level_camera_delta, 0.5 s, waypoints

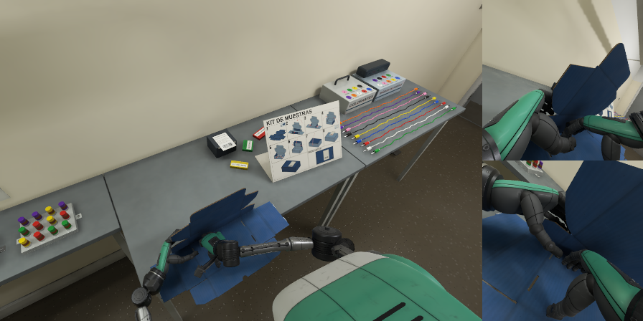R -83 935 390, -1 100 2, -60 -2 80, 85, tips 15 -3 124, 21 97 125, 4 96 125, -12 98 122, -28 98 106. L -150 871 403, 84 25 48, 39 34 -86, 59, tips 15 -9 124, 21 -82 125, 4 -84 125, -12 -85 122, -27 -87 109. Base. Camera 1752, 2 73 68, 100 -3 0

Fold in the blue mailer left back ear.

R501510500498500498503t500499500i500500500m501505501r500500500l500500500 L462510524467496485504t500502500i500498500m500498500r500498500l500498500 B500500500
